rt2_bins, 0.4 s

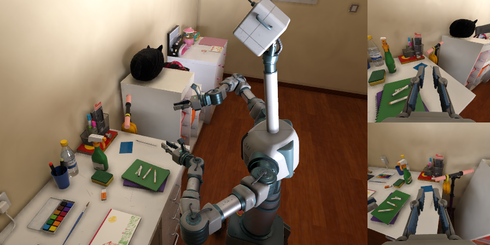R 557 -140 287, 92 25 -29, 26 -96 0, 19. L 538 81 196, 84 -54 -7, -54 -84 1, 19. Base. Camera 203 1043 1053, 21 -79 -58, -96 -28 4

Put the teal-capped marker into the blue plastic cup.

0 128 126 128 128 128 128 204 128 126 128 128 128 128 204 128 83 128
